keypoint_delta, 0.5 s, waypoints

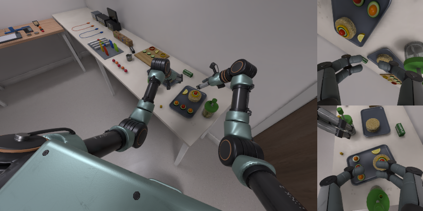R 243 489 515, -39 79 48, 81 4 59, 22, tips 0 -20 129, 12 19 130, -12 19 130. L 91 526 587, 36 81 47, -93 30 19, 31, tips 0 25 129, 12 -23 130, -12 -23 130. Base. Head 20 53. Camera 684, 0 80 60, 100 0 0

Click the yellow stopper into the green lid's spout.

R498500501504501502497500497t500500500i500500500m500500500 L498501501505498499497501500t500500499i500501499m500500500 B500489520 E500500
